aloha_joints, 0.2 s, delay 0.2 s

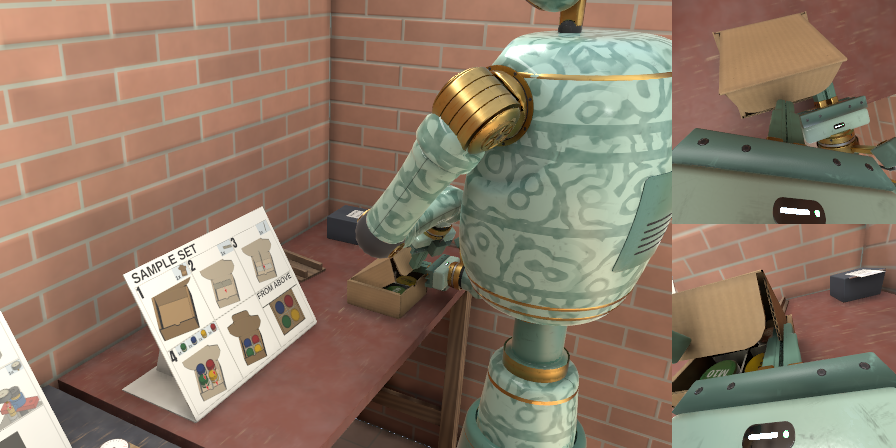R joints 31 22 -104 59 -54 -81 -10, 445 -135 77, 97 26 -2, 26 -97 0, 2. L joints 37 4 -83 88 38 -95 -81, 371 -73 125, 45 -12 -88, -24 -97 1, 0. Torso joints 487. Base. Camera -507 1050 784, 67 -65 -37, -69 -72 1
[0.649, 0.065, -1.447, 1.542, 0.664, -1.652, -1.422, 0.00, 0.543, 0.380, -1.812, 1.025, -0.950, -1.418, -0.172, 0.02, 0.487, 0.000, 0.000, 0.000]

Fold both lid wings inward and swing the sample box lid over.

[0.705, 0.092, -1.342, 1.663, 0.811, -1.819, -1.431, 0.05, 0.544, 0.379, -1.814, 1.020, -0.954, -1.416, -0.164, 0.00, 0.487, 0.000, 0.000, 0.000]
